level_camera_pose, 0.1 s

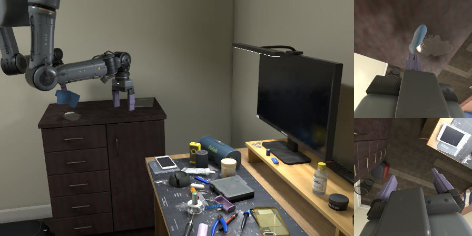R -248 402 1563, 0 100 0, 73 0 -68, 94. L -668 421 2042, 13 99 5, 40 0 -91, 2. Base. Camera 550, 0 28 96, 100 2 0
R438601641500600500573500432094 L333605760513599505540500409002 B500500500

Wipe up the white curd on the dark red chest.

L333605760513599505541500409000
